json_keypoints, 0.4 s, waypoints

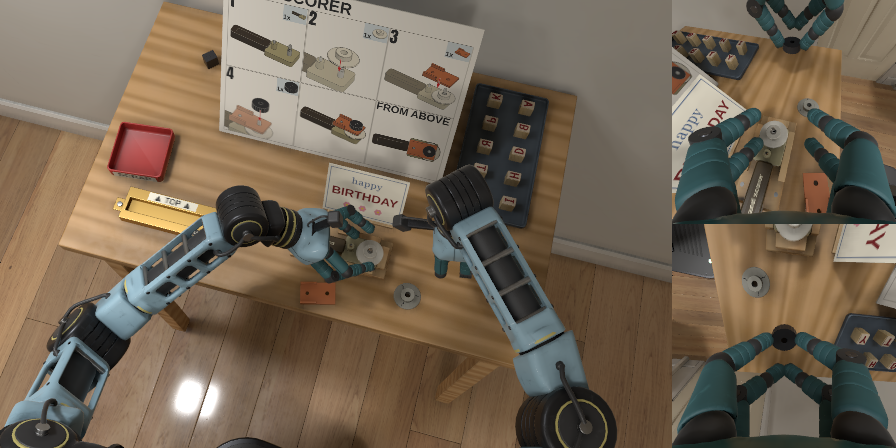R 566 -148 919, 3 -14 -99, 98 21 0, 21, tips 18 -18 131, 19 19 131, -19 6 127, -19 -6 127. L 529 -2 893, 26 -74 -62, -94 -33 0, 47, tips 19 32 131, 19 -32 132, -19 -32 131, -19 32 131. Base. Camera 177 -91 1964, 33 12 -94, 35 -94 0
{"right": {"points": [562.7, -131.7, 1037.6, 546.0, -152.3, 918.8, 586.3, -143.8, 918.8], "thumb": [18.4, -18.3, 131.4], "index": [18.6, 19.1, 131.1], "middle": [-18.6, 6.1, 126.8], "ring": [-18.6, -5.8, 126.9]}, "left": {"points": [498.1, 86.6, 968.0, 497.5, -13.1, 893.1, 561.2, 9.3, 893.2], "thumb": [18.6, 31.9, 131.3], "index": [18.6, -31.7, 131.5], "middle": [-18.6, -31.6, 131.1], "ring": [-18.6, 31.8, 131.0]}, "base": [0.0, 0.0, 0.000]}

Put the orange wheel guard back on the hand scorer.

{"right": {"points": [562.2, -130.9, 1038.1, 552.7, -150.1, 919.2, 578.8, -144.6, 919.3], "thumb": [18.4, -4.9, 127.0], "index": [18.6, -3.1, 121.8], "middle": [-18.6, -1.0, 123.5], "ring": [-18.6, 1.5, 123.4]}, "left": {"points": [428.7, 141.4, 921.3, 432.2, 32.6, 860.3, 496.0, 55.7, 860.6], "thumb": [18.6, 32.2, 131.3], "index": [18.6, -31.2, 131.5], "middle": [-18.6, -31.5, 131.1], "ring": [-18.6, 31.9, 131.1]}, "base": [0.0, -0.1, 0.000]}
